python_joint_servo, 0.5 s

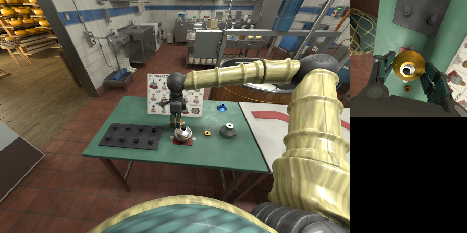R joints 113 50 69 123 101 79 1, 609 -166 163, 0 1 -100, 93 -36 0, 73. Torso joints 598. Head -16 42. Camera 130 -24 653, 71 -20 -68, -28 -96 0
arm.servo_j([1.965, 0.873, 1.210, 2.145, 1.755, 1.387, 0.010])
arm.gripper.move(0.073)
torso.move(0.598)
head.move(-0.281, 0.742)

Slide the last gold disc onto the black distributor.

arm.servo_j([1.973, 0.961, 1.175, 2.177, 1.727, 1.393, -0.044])
arm.gripper.move(0.065)
